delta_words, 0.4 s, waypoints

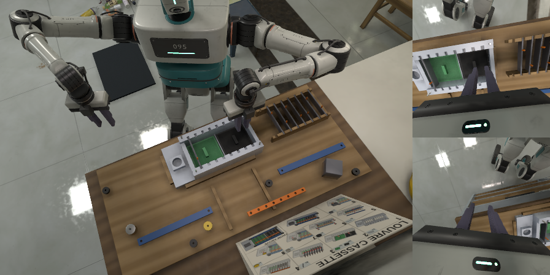R -437 855 499, 0 100 0, 100 0 3, 40. L 70 887 482, 0 100 0, 92 0 39, 21. Base. Camera 1006, -6 89 44, 100 7 0

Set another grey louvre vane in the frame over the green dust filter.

R right 0 tipaway 0 L right 133 down 16 away 61 tipaway 0 B500500500
